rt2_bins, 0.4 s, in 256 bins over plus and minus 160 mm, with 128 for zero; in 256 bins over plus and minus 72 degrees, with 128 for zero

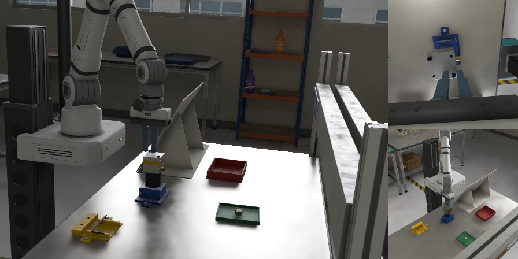R 404 -284 948, 1 0 -100, -100 4 -1, 14. Base. Camera 761 -1538 1349, -17 95 -25, 98 19 5

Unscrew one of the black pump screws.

0 128 128 128 128 128 49 222 128 128 128
